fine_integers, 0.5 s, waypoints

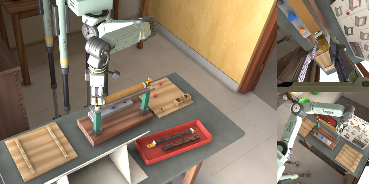R 691 -236 266, 0 0 -100, 86 -51 0, 33. Base. Camera 1526 -690 1166, -58 46 -67, 55 83 10
69086,-23613,26565,-27258,-15597,26,3350,0,0,0

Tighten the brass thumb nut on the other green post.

69062,-23618,26570,-23969,-20290,-15,2052,-1,6,0
